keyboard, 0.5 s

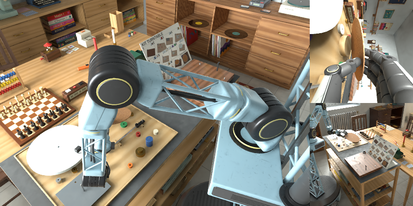R -256 764 692, -9 9 99, -1 -100 9, 0, tips 0 -12 172, 30 8 178, 0 8 177, -30 8 177. Base. Camera 1709, -1 67 74, 100 1 0

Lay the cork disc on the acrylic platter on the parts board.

> a51 r34 s42
